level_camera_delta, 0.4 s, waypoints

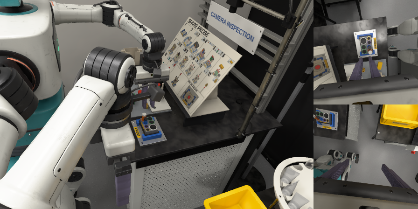R -53 429 283, 0 100 0, 36 0 -93, 128. L 18 547 674, 0 100 0, -94 0 -35, 23. Base. Camera 653, 6 63 78, 100 -9 0

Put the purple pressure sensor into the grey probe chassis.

R500500500 L514530638500500500500 B500500500
